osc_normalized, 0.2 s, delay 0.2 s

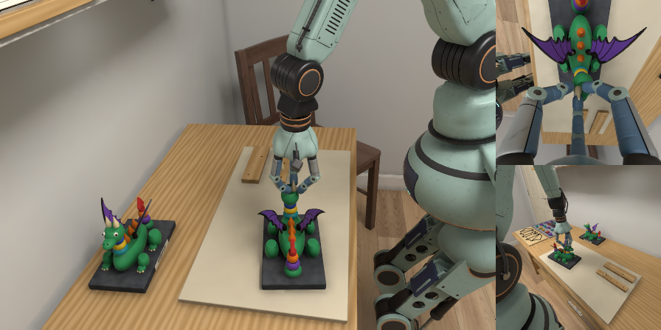R 335 213 160, 4 -3 -100, 93 -37 5, 16, tips 0 -16 146, 14 7 146, -14 7 146. Base. Camera 243 934 684, 22 -81 -54, -98 -20 -8

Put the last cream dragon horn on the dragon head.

[0.002, -0.009, 0.099, 0.000, 0.000, -0.014, 0.77, 0.000, 0.000, 0.000, 0.000, 0.000, 0.000, 0.000, 0.000, 0.000, 0.000, 0.000, 0.000]
